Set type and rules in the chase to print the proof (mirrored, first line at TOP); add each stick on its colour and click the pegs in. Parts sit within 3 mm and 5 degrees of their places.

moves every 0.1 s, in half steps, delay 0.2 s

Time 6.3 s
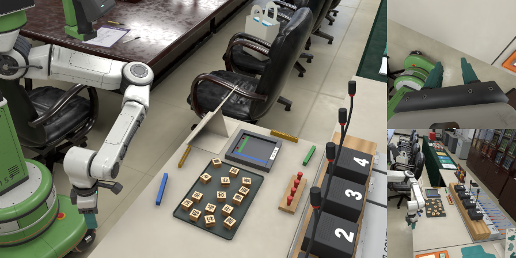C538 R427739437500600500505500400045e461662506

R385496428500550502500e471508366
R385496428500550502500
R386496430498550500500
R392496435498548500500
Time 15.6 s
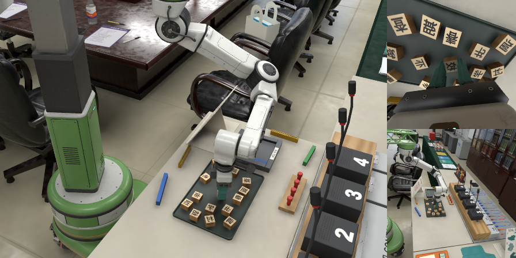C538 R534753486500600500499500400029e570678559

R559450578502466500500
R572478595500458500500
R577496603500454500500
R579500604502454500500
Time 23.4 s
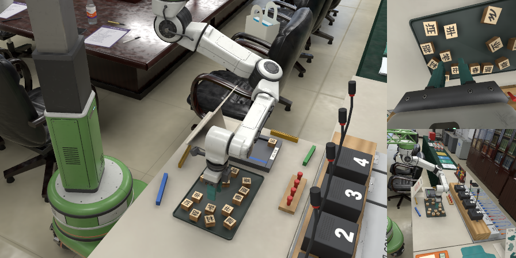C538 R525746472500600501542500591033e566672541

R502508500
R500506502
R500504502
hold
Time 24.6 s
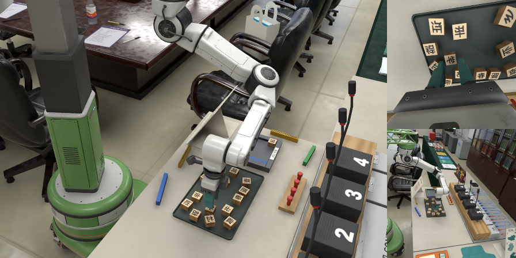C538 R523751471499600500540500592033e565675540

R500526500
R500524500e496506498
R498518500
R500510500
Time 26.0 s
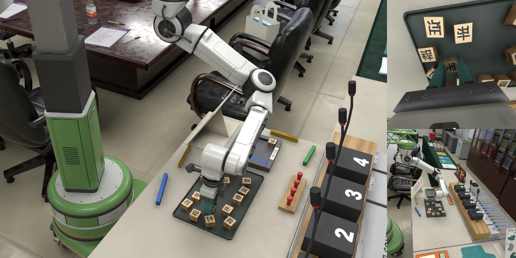C538 R523759471499600500540500592029e563677540

hold
R500476500500500500490
R502450504500502500500
R516428523500512500500
R535426548500524500500e543448547
R557448574500540500500e549448575
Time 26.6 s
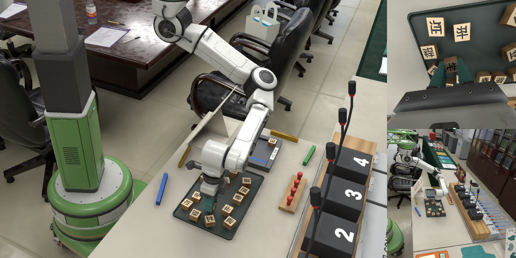C538 R524752472499600500541500591029e566673542

R570478591502552500500e546458597
R577496599502556500500e539466611
R579500602502556500500e530462614
R577500601502556500500e522460614
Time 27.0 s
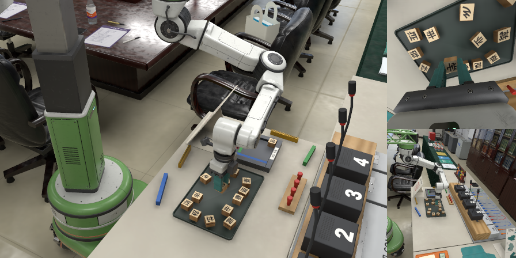C538 R536743488500600500567500574029e576664561

R577498601500556500500e514454615
R577500601500556500500
R579500602502558500500
R577500599502558500500
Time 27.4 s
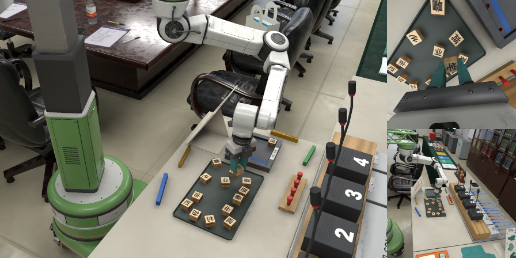C538 R553743510500600500591500541029e579655586

R579498600500558500500e483458597
R577498601500556500500e478458591
R577500599500556500500e474462586
R576504595500554500500e473472572
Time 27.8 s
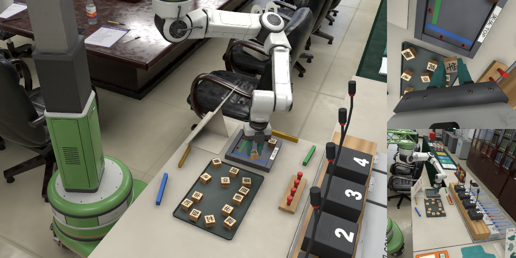C538 R569743531500600500600500500029e575646607

R568510587500550500500
R548518561500536500500
R526528534500522500500
R509526511
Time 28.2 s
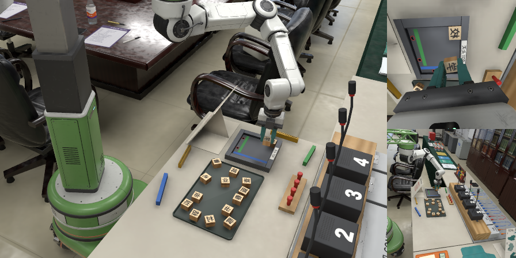C538 R584744551500600500593500464029e570643620

R504516504
R500508500
hold
hold
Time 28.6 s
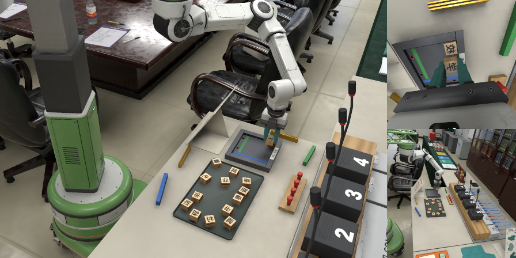C538 R587749554500600500591500458029e569646621

hold
R500510500
R500520502
R500526502
R500526500e503516490
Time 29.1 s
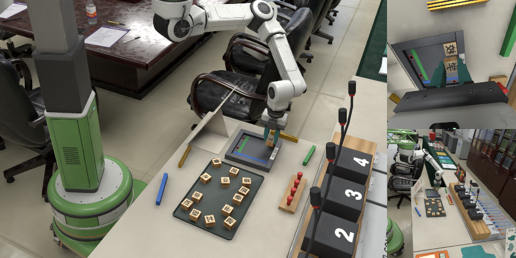C538 R587751553500600500591500458029e569647621

R502522500e503510492
R504512500
R504506502
R502504502
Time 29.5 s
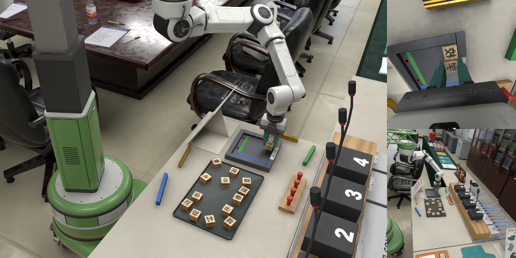C538 R587756554500600500591500458029e570650619

hold
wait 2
R502500502502500500510
R502500502502500500504
hold
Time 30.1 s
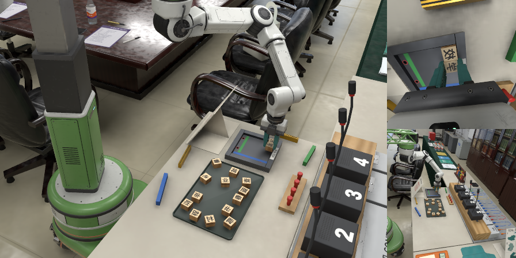C538 R587756554500600500591500458029e570650619

hold
hold
hold
hold
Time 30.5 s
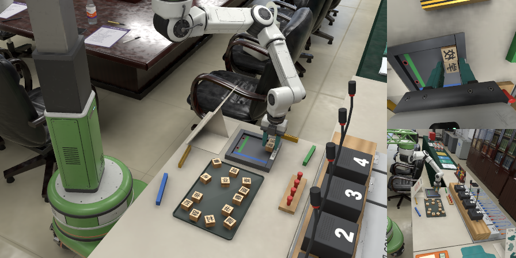C538 R587756554500600501591501458034e570650619

hold
R500474500
R496448494
R478434464498502500500
R459440427498506500506e523468457
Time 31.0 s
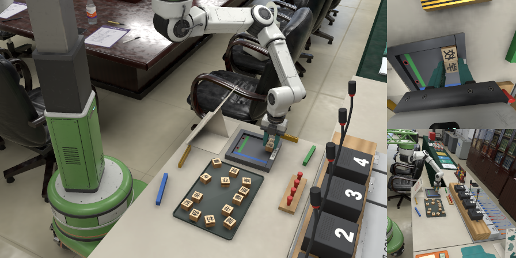C538 R588753554500600501591500458033e570647620

R447462400500508500500e535482424
R439484388500508500500e537504402
R436498383500508500500e531520392
R436500381500508500500e526524385
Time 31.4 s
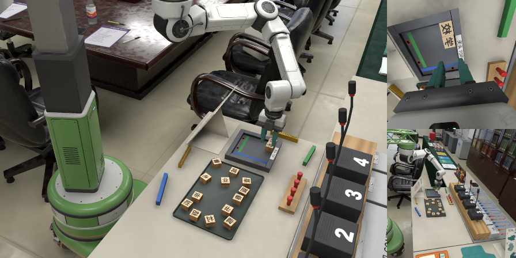C538 R579743537500600500589500454033e576643606

R436500383500508500500e518524381
R436500383500508500500e510524378
R438504386500508500500e502522380
R441514392500508500500e494524385
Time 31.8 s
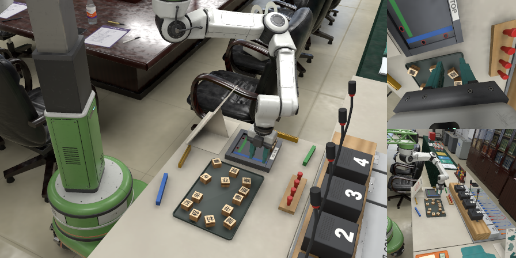C538 R565743512500600500586500449039e580648582

R459524423498506500500
R477532456498504500500
R491526483
R496516496
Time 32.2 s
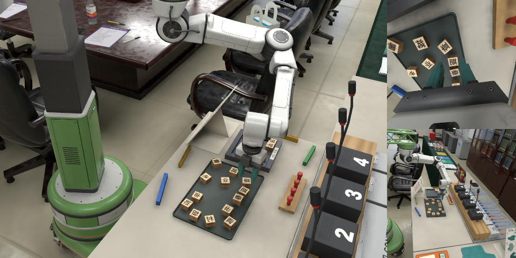C538 R555747493500600500583500445039e578654563

R500508500
hold
hold
hold
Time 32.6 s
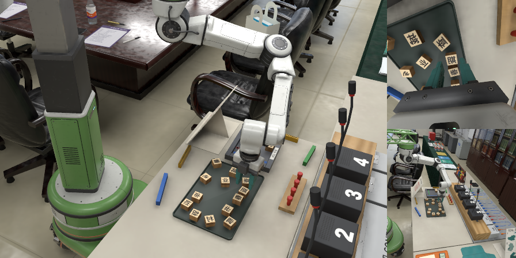C538 R554750492500600500583500444039e578656562

R498514500
R498530498
R498538498
R500532498
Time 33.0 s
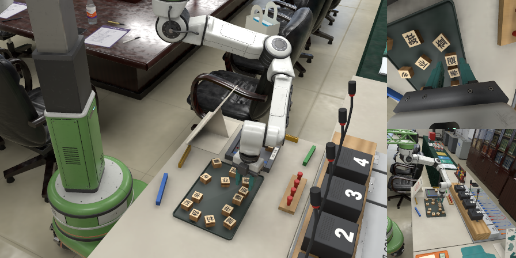C538 R554753491500600500583500444039e577658562

R498522500
R500512500
hold
R500502500
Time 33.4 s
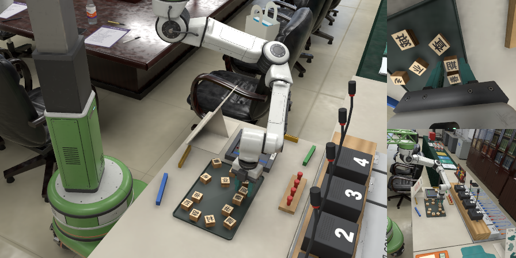C538 R554758491500600500583500445039e576662561

R500500500500500500484
hold
hold
hold
hold
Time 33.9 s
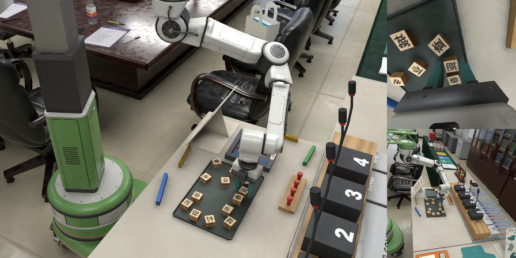C538 R554759491500600500583500444035e576662561

hold
hold
R500500500500500500490
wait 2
R498476500e506478500
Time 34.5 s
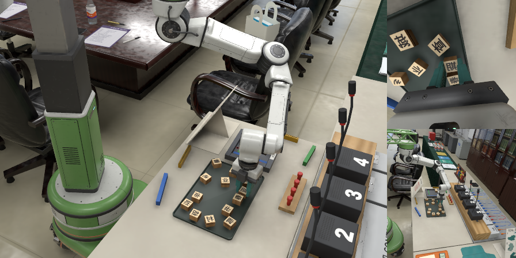C538 R554759491500600500583500444029e576662561

R502450504500502500500e510462503
R512428523500516500500
R525424546500536500500
R541446575500558500500
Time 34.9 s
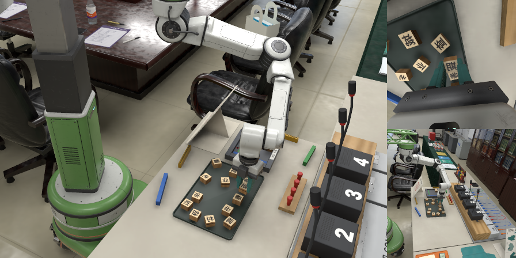C538 R555750493500600500581500441029e578655564

R552478598502576500500e510454595
R559496610502584500500e503458604
R559498610500588502500e495460600
R559500610500588502500
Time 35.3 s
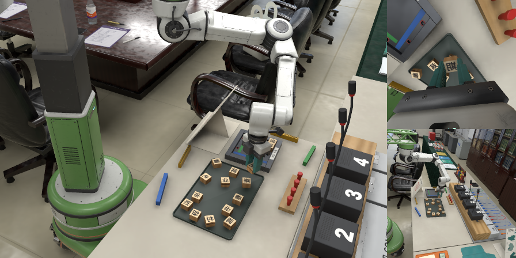C538 R565743512501600500541500409029e580644583

R559500608500586500500
R553502600500580500500
R546508587500570500500e479484569
R532518560502548500500
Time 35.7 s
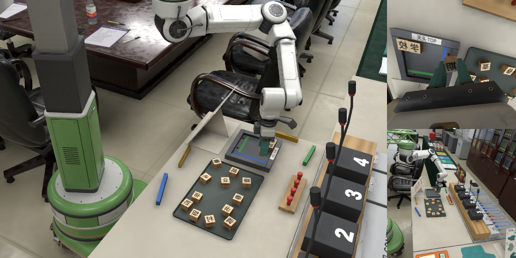C538 R578743537500600500475500403029e577639604

R518526531500528500500
R507524513500512500500
R502514504
R500508498
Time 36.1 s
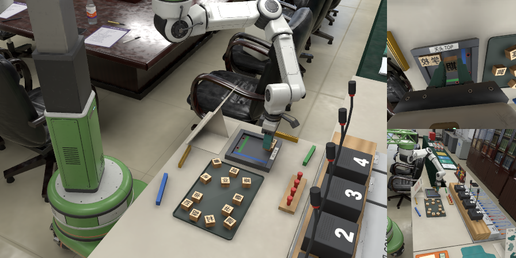C538 R582747544500600500458500409029e575640610

R500506498
R500504500
hold
hold
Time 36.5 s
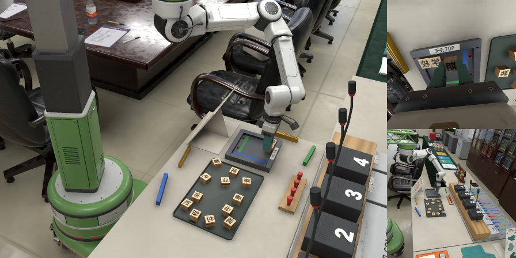C538 R582749544500600500458500409029e575641610

hold
R498502498
R498504496
R500512498
R500518500
R500524500
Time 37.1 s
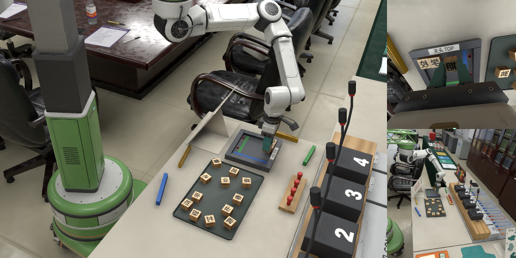C538 R582750543500600500458500409029e575642609

R500524500
R500520498
R500512498
R502506498
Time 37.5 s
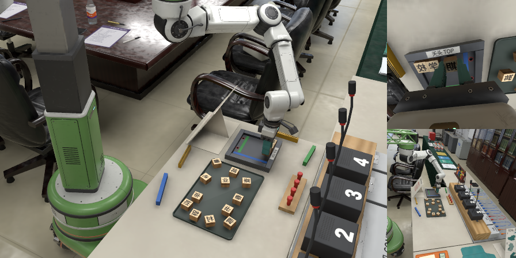C538 R582755543500600500458500409029e575646608

R502504500
Re502496494
hold
hold
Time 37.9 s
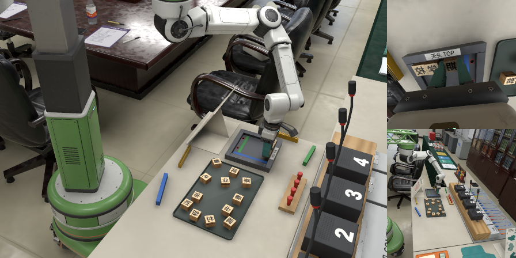C538 R582757543500600500458500409029e575647607

hold
R500498500500502500510
R500498500500502500504
hold
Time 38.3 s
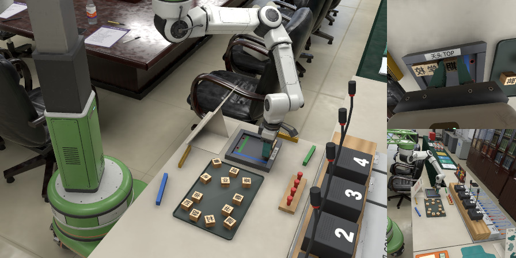C538 R582756543500600500457500410029e575646607

R500500500
hold
hold
hold
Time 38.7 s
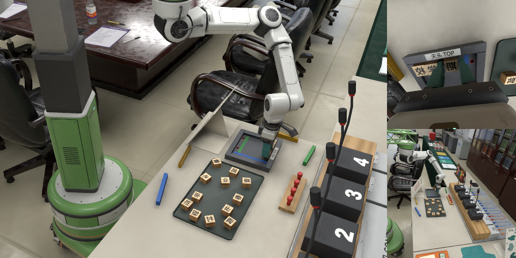C538 R582756543500600500457500410033e575646607

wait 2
R500490500
R498482500
R498484500
R498490496
R490494477
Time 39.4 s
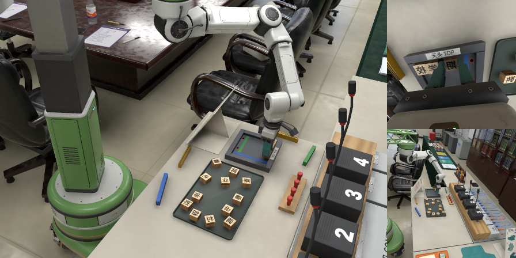C538 R582754543500600500457500410033e575644608

R479498458
R477502454
R483502461
R490510477
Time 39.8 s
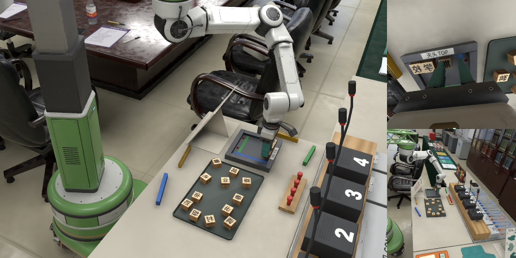C538 R579754537500600500457500410033e577646602

R495518492e503508486
R498516500
R502508502
R504502506
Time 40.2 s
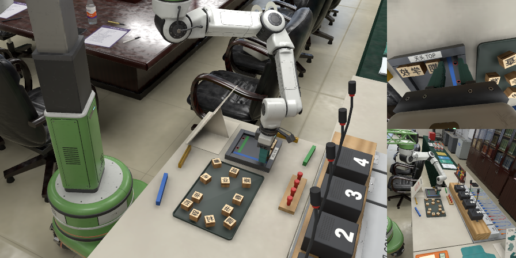C538 R577756533500600500457500410033e578648599

R505500512
R505500512
R505500512
R505500510
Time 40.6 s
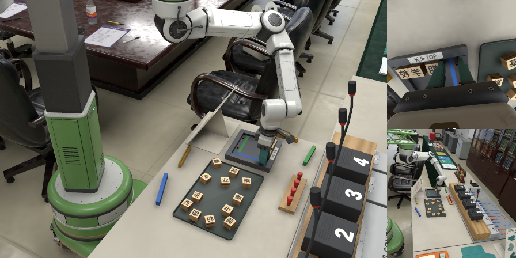C538 R578757535500600500457500410033e577648601

R504498506
R502498502
hold
hold
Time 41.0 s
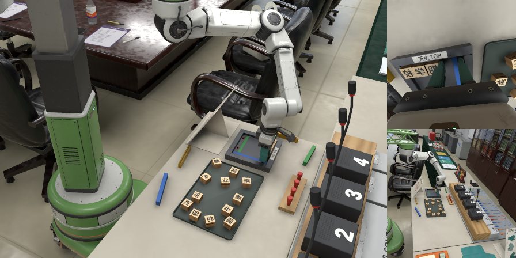C538 R579757536500600500457500410033e577647602

R498498498
hold
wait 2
R500476500
R494454500500502500500
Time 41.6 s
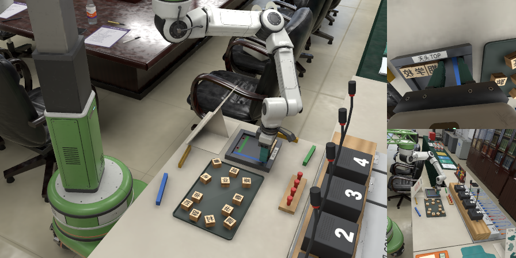C538 R579757536500600500457500410033e577647602

R468438496500516500500
R436436492500532500506e504446496
R404456490500548500500e508458476
R387482486500560500500e511482459
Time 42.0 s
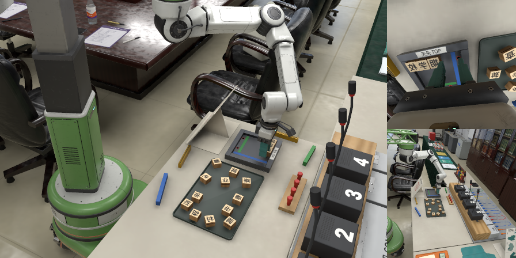C538 R575747536500600500450500413033e577639603

R377496486500564502500e514500445
R379500488500564502500e512506435
R387506488500560500500
R399514487500554500500
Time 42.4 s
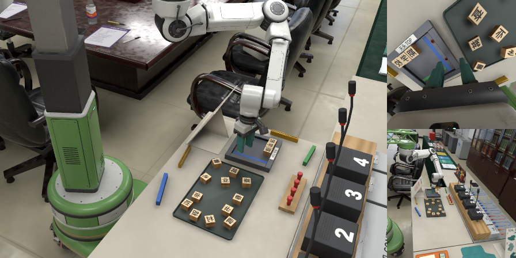C538 R551743532500600500418500442039e580637592

R430524491500536502500
R464530498502518502500
R486526499500506500500
R496516500500502500500
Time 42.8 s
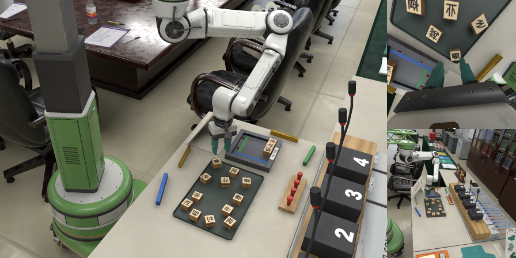C538 R533747530500600500404500472039e581643580

R500508500
hold
hold
R500500500
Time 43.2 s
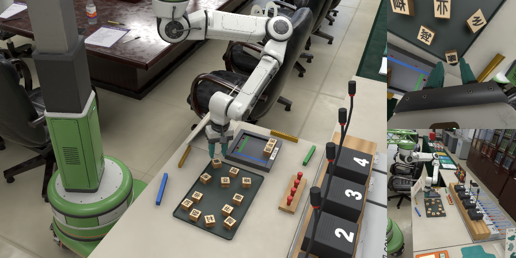C538 R532750530500600500403500474039e581645579

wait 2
R498506496
R498514494
R498522496
R500524498
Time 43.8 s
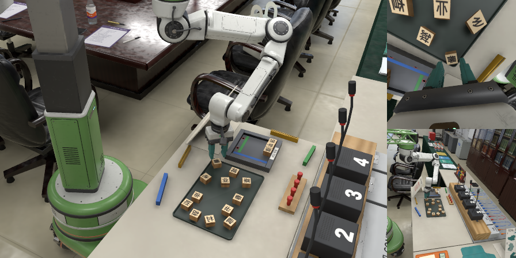C538 R532752529500600500403500474039e580647578

R500526500
R500524500
R500520500
R500512500
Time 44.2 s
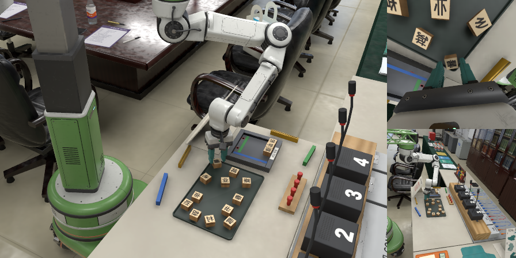C538 R532757529500600500403500474039e580651577

hold
hold
R500500500500500500484
hold
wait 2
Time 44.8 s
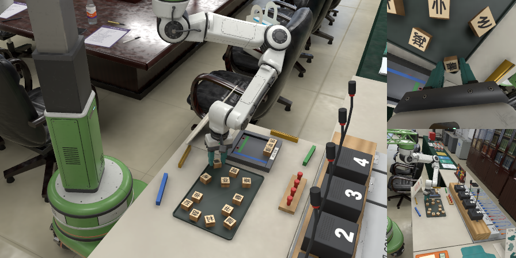C538 R532759529500600500403500474038e580652577

hold
hold
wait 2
R500470500500500500490
R504442500500494500500
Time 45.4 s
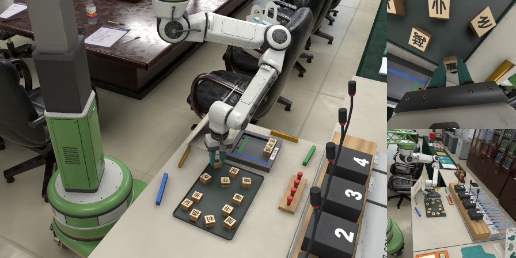C538 R532759529500600500403500474029e580652577

R522426503500468500500
R541428509500436500500
R561452512500410500500
R571482513500396500500
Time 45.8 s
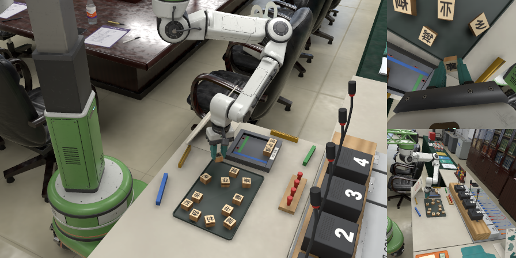C538 R535747530500600500409500459029e580643585

R575500513500388500500
R575502513502388498500e484522565
R577500513502388498500e483520551
R575500513500388498500e483518549
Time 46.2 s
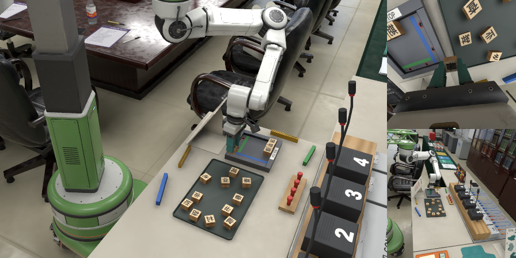C538 R552743533500600500473500404029e577646602

R575500513500390498500e483520545
R575500513500390500500e484522535
R575502511500392500500
R569506513500398498500
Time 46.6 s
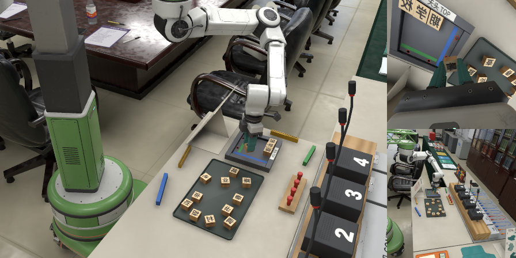C538 R566743536500600500543500410029e573650611

R549518509500426498500
R530528504500458498500
R512526501500482500500
R502516500500494500500
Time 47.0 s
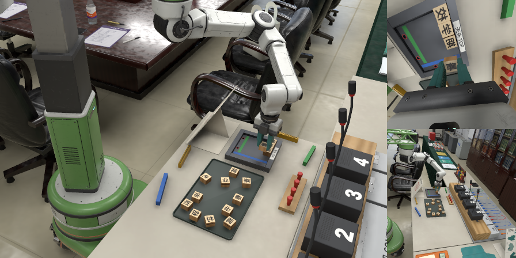C538 R579746538500600500589500455029e571656614

R500508500
R500504500
R500504500
hold
